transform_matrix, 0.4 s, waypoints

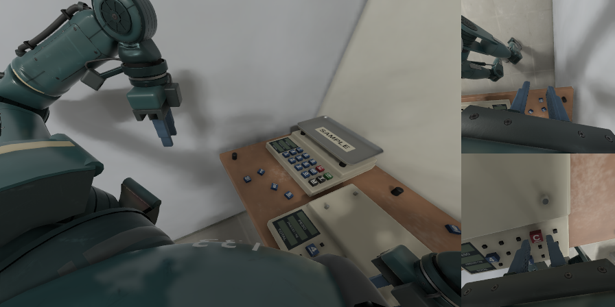R 268 -186 75, -21 15 -97, -58 -82 0, 31. L 259 320 279, -1 -1 -100, 80 60 -2, 32. Base. Camera 98 45 499, 60 39 -70, 55 -84 0
right matrix: 0.790 -0.577 -0.207 0.268 -0.559 -0.816 0.145 -0.186 -0.253 0.001 -0.967 0.075; gripper: 0.031
left matrix: -0.601 0.799 -0.011 0.259 0.799 0.601 -0.011 0.320 -0.002 -0.016 -1.000 0.279; gripper: 0.032
base: 0.000 0.000 0.000

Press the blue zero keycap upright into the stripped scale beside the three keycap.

right matrix: 0.702 -0.685 -0.196 0.284 -0.695 -0.719 0.023 -0.259 -0.156 0.120 -0.980 0.107
left matrix: -0.602 0.799 -0.011 0.259 0.799 0.601 -0.011 0.320 -0.002 -0.015 -1.000 0.279
